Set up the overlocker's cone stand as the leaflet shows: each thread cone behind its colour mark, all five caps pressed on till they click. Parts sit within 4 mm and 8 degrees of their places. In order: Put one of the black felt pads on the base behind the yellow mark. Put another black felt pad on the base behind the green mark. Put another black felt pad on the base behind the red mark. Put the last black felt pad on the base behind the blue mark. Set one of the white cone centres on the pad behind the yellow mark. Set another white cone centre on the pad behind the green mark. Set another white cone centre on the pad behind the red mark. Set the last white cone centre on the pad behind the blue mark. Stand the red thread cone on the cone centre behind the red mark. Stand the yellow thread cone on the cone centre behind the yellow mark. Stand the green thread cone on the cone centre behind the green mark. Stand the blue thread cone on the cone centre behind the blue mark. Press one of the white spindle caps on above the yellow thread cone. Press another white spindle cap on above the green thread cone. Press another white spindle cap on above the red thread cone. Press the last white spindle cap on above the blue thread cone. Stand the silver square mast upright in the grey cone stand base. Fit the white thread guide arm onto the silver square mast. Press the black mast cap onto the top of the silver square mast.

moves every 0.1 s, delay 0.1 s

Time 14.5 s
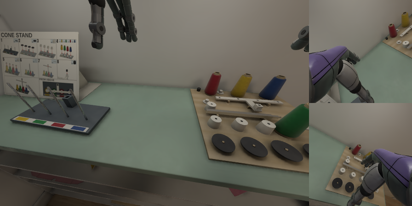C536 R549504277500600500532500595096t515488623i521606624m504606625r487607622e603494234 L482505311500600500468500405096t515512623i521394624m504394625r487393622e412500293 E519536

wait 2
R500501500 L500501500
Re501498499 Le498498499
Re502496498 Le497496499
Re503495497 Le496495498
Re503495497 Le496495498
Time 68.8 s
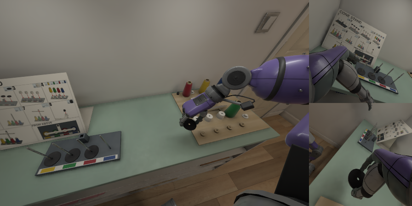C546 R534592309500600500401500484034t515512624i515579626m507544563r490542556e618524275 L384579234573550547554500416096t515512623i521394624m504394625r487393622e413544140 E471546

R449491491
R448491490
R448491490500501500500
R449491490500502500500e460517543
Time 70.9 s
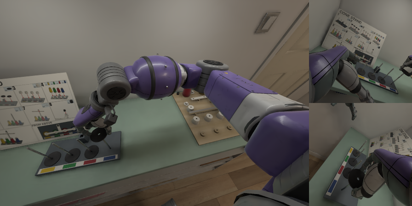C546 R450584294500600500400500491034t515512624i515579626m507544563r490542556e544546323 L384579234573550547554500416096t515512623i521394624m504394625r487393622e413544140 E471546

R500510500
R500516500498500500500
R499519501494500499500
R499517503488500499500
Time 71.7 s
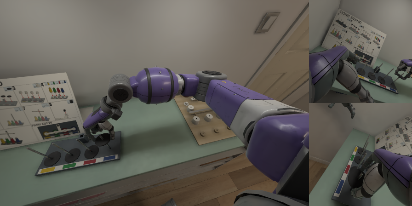C546 R450596294502597475400500491034t515512624i515579626m507544563r490542556e546554321 L384579234573550547554500416096t515512623i521394624m504394625r487393622e413544140 E471546

R500539501494500500500
R500536500
R500530500
R500521500
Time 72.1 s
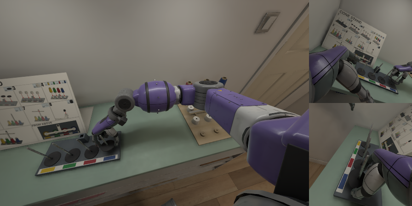C546 R450611294503594467400500491034t515512624i515579626m507544563r490542556e547562318 L384579234573550547554500416096t515512623i521394624m504394625r487393622e413544140 E471546

R500513500
R500506500
R500501500
hold
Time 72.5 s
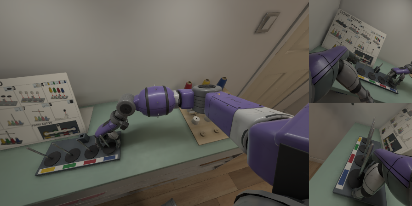C546 R450616294503595467400500491034t515512624i515579626m507544563r490542556e547565317 L384579234573550547554500416096t515512623i521394624m504394625r487393622e413544140 E471546

hold
Rt501506500i500494500
R500500500500501500500t499500500i500499500
R500500500500502500500t500499500i500501500
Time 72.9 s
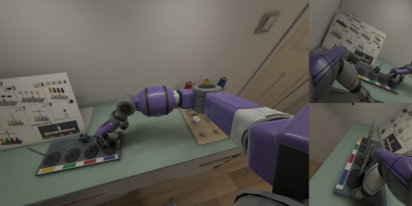C546 R450616294503595468400500491035t515512624i515579626m507544563r490542556e547565317 L384579234573550547554500416096t515512623i521394624m504394625r487393622e413544140 E471546

R500500500500503500500t500499500i500501500
Rt500498500i500502500
R500498500500502500500t500497500i500503500
R500488500t500495500i500506500m500499504r500499504
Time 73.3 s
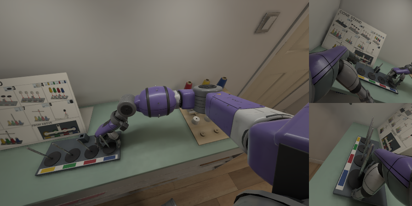C546 R450616294501595468400500495038t515509624i515582626m507544563r490542556e547565317 L384579234573550547554500416096t515512623i521394624m504394625r487393622e413544140 E471546

R500475500t500497500m500499507r500499505
R500461500m500500508r500499505e500480509
R501451500m500500506r500499505
R501445500m500500504r500499505
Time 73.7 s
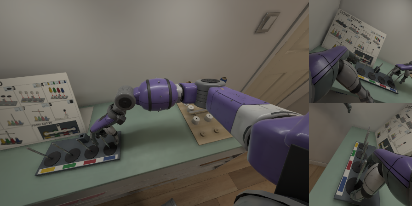C546 R450603294501595468400500496044t515506624i515587626m507543571r490541561e548560319 L384579234573550547554500416096t515512623i521394624m504394625r487393622e413544140 E471546

R501446500
R507451503500498500500
R517462506500496500500r500500501
R533482511m500500501e530488500
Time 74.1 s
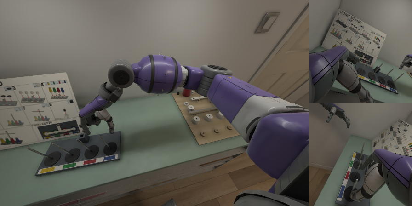C546 R453581295501595468400499494044t515506624i515587626m507543573r490540566e548550322 L384579234573550547554500416096t515512623i521394624m504394625r487393622e413544140 E471546

R545499515e545494495
R551508518
R551511518
R551512517
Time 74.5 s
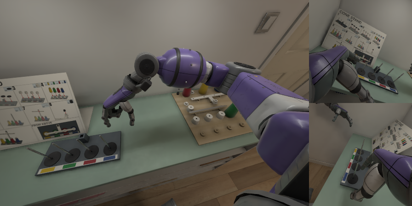C546 R472580302501595468400499493044t515506624i515587626m507543574r490540566e566547320 L384579234573550547554500416096t515512623i521394624m504394625r487393622e413544139 E471546

R551511517
R551511517
R551512518
R550512518
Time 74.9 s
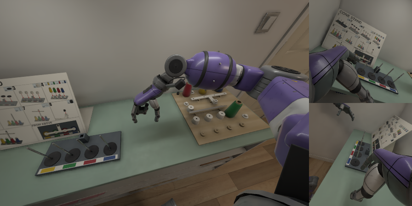C546 R494585309501595468400499493044t515506624i515587626m507543574r490540566e587545311 L384579234573550547554500416096t515512623i521394624m504394625r487393622e413544140 E471546

R551512518500501499500
R551512517
R552512518
R551512518
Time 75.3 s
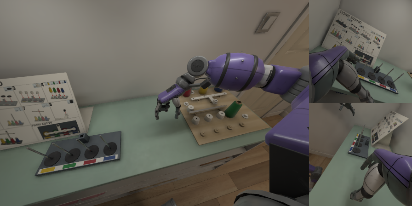C546 R517590316501595468400499494044t515506624i515587626m507543574r490540566e601540300 L384579234573550547554500416096t515512623i521394624m504394625r487393622e413544140 E471546

R550512518
R551513517500500499500
R550514517500501499500
R550518517
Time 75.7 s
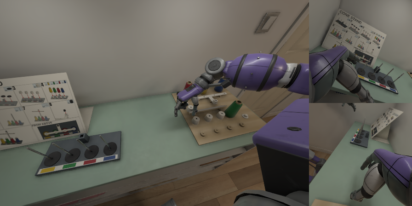C546 R539596324501595468400500494044t515506624i515587626m507543574r490540566e609534292 L384579234573550547554500416096t515512623i521394624m504394625r487393622e413544140 E471546

R544520515
R532520511
R520517507
R509511503
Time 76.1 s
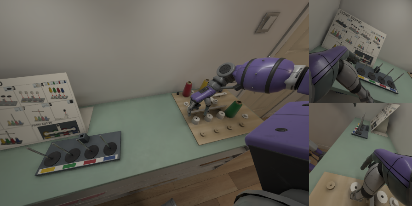C546 R556604330501595468400500495044t515506624i515587626m507543574r490540566e611532289 L384579234573550547554500416096t515512623i521394624m504394625r487393622e413544139 E471546

hold
hold
hold
R500509500t500504500i500497500
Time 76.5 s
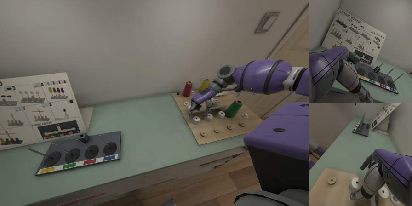C546 R557606330502595468400500495044t515506624i515587626m507543574r490540566e610533290 L384579234573550547554500416096t515512623i521394624m504394625r487393622e413544140 E471546

R500518500
R500520500t500504500i500497500
R500516501t500504500i500497500
R500509500t500504500i500496500
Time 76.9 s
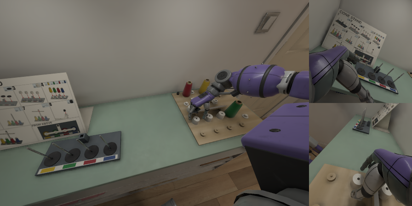C546 R557612330502595468400500495039t515510624i515584626m507543574r490540566e609536291 L384579234573550547554500416096t515512623i521394624m504394625r487393622e413544139 E471546

Rt500504500
Rt500503500i500496500
Rt500503500i500495500
Rt500503500i500494500
